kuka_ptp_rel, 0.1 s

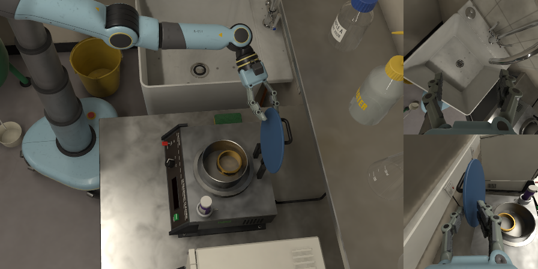R joints 57 2 29 -60 -67 -86, 713 -452 311, 33 -81 -48, -94 -28 -17, 28. L joints 30 0 90 0 -95 -136, 602 241 276, 41 0 -91, 64 -71 29, 104. Torso joints 736. Camera 390 -1029 1378, 11 44 -89, 99 -11 6

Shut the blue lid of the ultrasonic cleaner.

R: PTP_REL {A1 -0.33, A2 -0.21, A3 0.30, A4 -0.67, A5 -1.09, A6 2.10}
R: GRIP(20.7)
